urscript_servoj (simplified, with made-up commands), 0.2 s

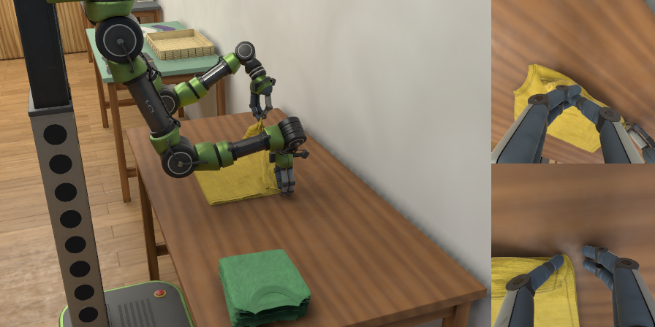R joints 5 13 88 41 -101 95, 548 -187 19, 0 0 -100, -1 -100 0, 27, tips 0 -23 146, 12 21 147, -12 21 146. L joints 0 20 100 37 -95 133, 597 144 146, -1 -6 -100, 50 -87 4, 0, tips 0 -1 143, 12 3 143, -12 -5 147. Torso joints 625. Base. Camera -49 -1675 876, 27 86 -43, 95 -31 -3
right: servoj([0.0800, 0.2330, 1.5440, 0.7150, -1.7710, 1.6500])
right: rq_move(201)
right: set_thumb([0.000, -0.023, 0.146])
right: set_index([0.012, 0.021, 0.147])
right: set_middle([-0.012, 0.021, 0.146])
left: servoj([-0.0058, 0.3540, 1.7436, 0.6434, -1.6651, 2.3167])
left: rq_move(255)
left: set_thumb([0.000, -0.001, 0.143])
left: set_index([0.012, 0.003, 0.143])
left: set_middle([-0.012, -0.005, 0.147])
set_torso([0.625])
set_base([0.000, 0.000, 0.0000])

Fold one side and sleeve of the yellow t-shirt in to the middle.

right: servoj([0.0796, 0.2327, 1.5431, 0.7136, -1.7701, 1.6494])
right: rq_move(199)
right: set_index([0.012, 0.022, 0.146])
right: set_middle([-0.012, 0.022, 0.146])
left: servoj([-0.0186, 0.4442, 1.6129, 0.6348, -1.6975, 2.3042])
left: set_thumb([0.000, -0.030, 0.123])
left: set_index([0.012, 0.021, 0.132])
left: set_middle([-0.012, 0.025, 0.129])
set_base([0.000, 0.000, 0.0005])
